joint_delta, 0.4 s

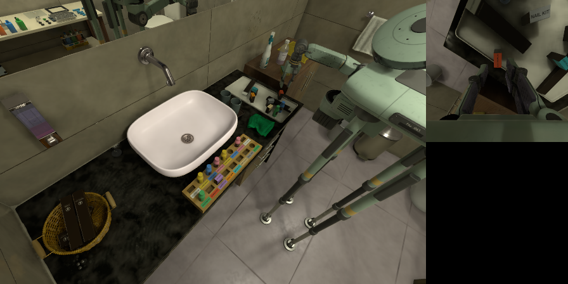R joints 85 101 -76 116 -73 98 -106, 604 -184 123, -1 0 -100, 66 75 0, 36. Torso joints 617. Base. Camera 38 905 864, 46 -42 -78, -60 -80 7

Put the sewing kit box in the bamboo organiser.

R502495493508489491502500 B500500500
